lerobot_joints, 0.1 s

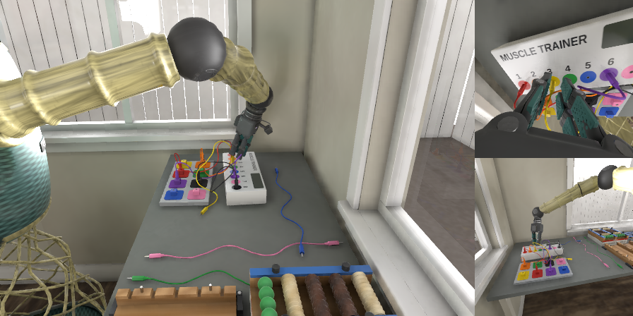R joints 108 16 54 79 -41 -63 -90, 802 57 108, -24 26 -93, -74 -67 0, 21. Torso joints 584. Camera 391 -962 574, 34 85 -41, 93 -38 -2
{"j1.pos": 108.4, "j2.pos": 15.5, "j3.pos": 54.1, "j4.pos": 79.2, "j5.pos": -41.2, "j6.pos": -63.4, "j7.pos": -90.4, "grip.pos": 19, "t1.pos": 584.0}

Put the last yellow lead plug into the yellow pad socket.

{"j1.pos": 112.6, "j2.pos": 16.1, "j3.pos": 54.3, "j4.pos": 80.4, "j5.pos": -39.3, "j6.pos": -65.6, "j7.pos": -88.2, "grip.pos": 32, "t1.pos": 584.2}
